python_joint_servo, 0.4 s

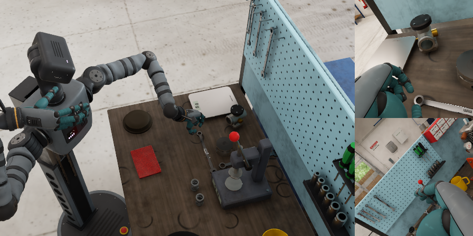R joints 111 54 -20 114 106 -87 121, 259 -93 637, 6 98 -18, 100 -7 -4, 96, tips 15 -12 123, 21 106 124, 4 106 125, -13 107 122, -28 104 102. L joints 56 71 -78 111 34 -87 133, 429 387 57, 25 -3 -97, -15 -99 -1, 12, tips 18 -28 107, 18 -66 108, 6 -43 74, -10 -40 66, -21 -39 59. Torso joints 807. Camera 921 -593 1481, -33 54 -77, 86 50 -2
right.servo_j([1.945, 0.940, -0.348, 1.994, 1.858, -1.519, 2.104])
right.gripper.move(0.096)
right.move_thumb(0.015, -0.012, 0.123)
right.move_index(0.021, 0.106, 0.124)
right.move_middle(0.004, 0.106, 0.125)
right.move_ring(-0.013, 0.107, 0.122)
right.move_little(-0.028, 0.104, 0.102)
left.servo_j([0.983, 1.247, -1.359, 1.933, 0.599, -1.521, 2.321])
left.gripper.move(0.012)
left.move_thumb(0.018, -0.028, 0.107)
left.move_index(0.018, -0.066, 0.108)
left.move_middle(0.006, -0.043, 0.074)
left.move_ring(-0.010, -0.040, 0.066)
left.move_little(-0.021, -0.039, 0.059)
torso.move(0.807)

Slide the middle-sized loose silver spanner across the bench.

left.servo_j([0.953, 1.221, -1.373, 1.885, 0.590, -1.492, 2.304])
left.move_middle(0.006, -0.044, 0.074)
left.move_ring(-0.010, -0.040, 0.065)
left.move_little(-0.021, -0.039, 0.060)
